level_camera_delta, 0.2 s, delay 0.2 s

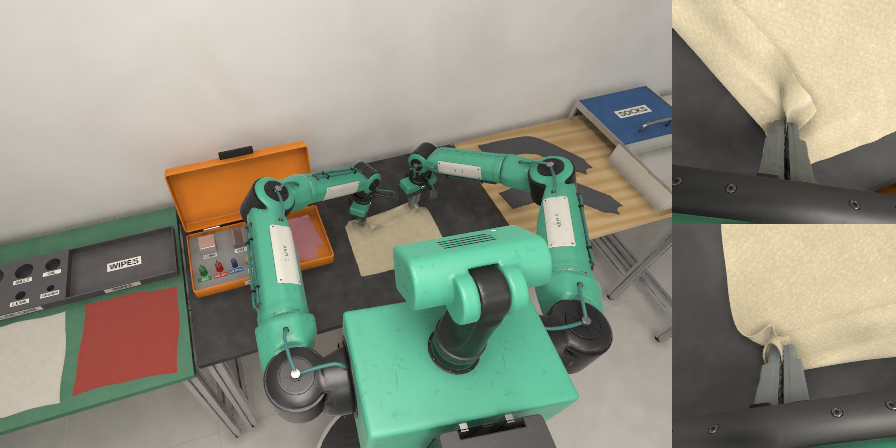R 251 1117 940, -2 100 -2, -88 -3 -46, 2. L 81 1119 868, 2 100 1, -39 1 -92, 2. Base. Camera 1142, 0 79 61, 100 0 0

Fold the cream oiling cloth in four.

R505500504501483497499 L494501499499500503498 B500500500
